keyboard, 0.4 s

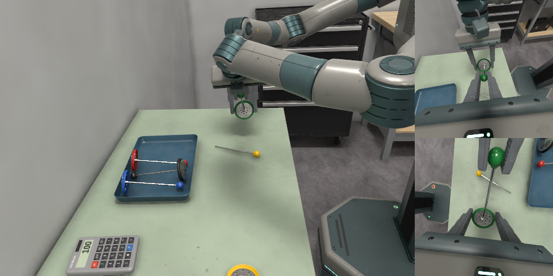R 88 509 1013, 4 98 -17, -99 6 12, 67. L 71 413 916, 12 71 70, 99 -6 -11, 20. Camera 609, -4 52 85, 100 7 0

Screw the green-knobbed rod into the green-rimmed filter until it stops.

R> q1 l1 x10 L> i6 e36 j35 x20
